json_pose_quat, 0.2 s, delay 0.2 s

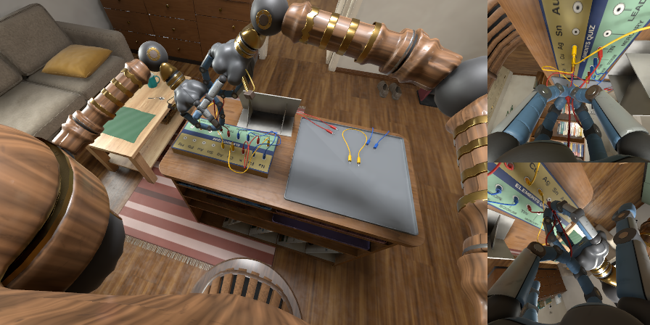R 605 294 300, -1 57 -82, 0 82 57, 0, tips 0 -9 165, 123 0 174, 0 6 166, -116 0 177. L 574 281 176, -7 -67 -74, 66 52 -54, 6, tips 0 8 178, 10 0 178, 1 -17 177, -15 0 178. Base. Camera 104 26 722, 52 17 -83, 31 -95 0
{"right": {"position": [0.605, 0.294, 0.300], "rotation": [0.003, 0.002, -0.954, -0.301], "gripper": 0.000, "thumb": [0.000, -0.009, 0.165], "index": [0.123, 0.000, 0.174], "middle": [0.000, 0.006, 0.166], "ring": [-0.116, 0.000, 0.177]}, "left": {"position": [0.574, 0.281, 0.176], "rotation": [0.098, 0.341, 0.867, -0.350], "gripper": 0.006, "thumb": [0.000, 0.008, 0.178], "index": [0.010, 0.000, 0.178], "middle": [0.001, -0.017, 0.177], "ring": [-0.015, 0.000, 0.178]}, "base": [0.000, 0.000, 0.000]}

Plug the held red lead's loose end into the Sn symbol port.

{"right": {"position": [0.604, 0.294, 0.300], "thumb": [0.000, 0.000, 0.158], "index": [0.130, 0.000, 0.170], "middle": [0.000, -0.006, 0.157]}, "left": {"position": [0.574, 0.281, 0.177], "gripper": 0.000, "thumb": [0.000, 0.009, 0.174], "index": [0.005, 0.000, 0.171], "middle": [0.000, -0.010, 0.171], "ring": [-0.007, 0.000, 0.171]}}
